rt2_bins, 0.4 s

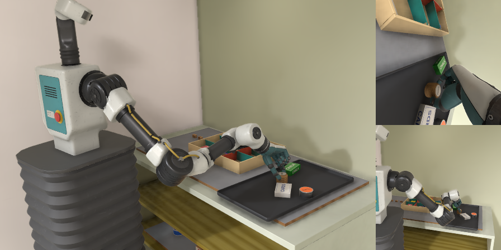R 485 -547 52, 11 -47 -88, 98 22 0, 23, tips 15 19 124, 15 71 126, 6 43 74, -10 40 66, -21 39 59. Base. Camera -748 -1301 689, 68 68 -29, 69 -72 -6

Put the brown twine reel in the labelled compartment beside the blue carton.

0 128 129 150 127 128 129 234 129 133 127 129 124 127 128 128 125 128 128 124 129 128 126 128 128 128
